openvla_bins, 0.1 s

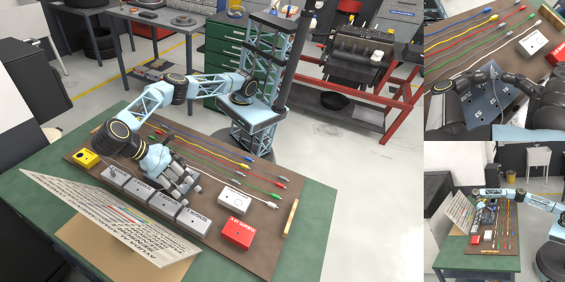R -90 106 803, 67 42 62, 34 57 -75, 23, tips 0 -24 158, 30 123 159, 0 22 160, -30 124 157. Base. Camera 704, 5 -73 -68

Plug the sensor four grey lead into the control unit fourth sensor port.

127 131 131 128 128 128 39 128 128 128 128 128 128 128 128 128 128 128 128 128 128 128
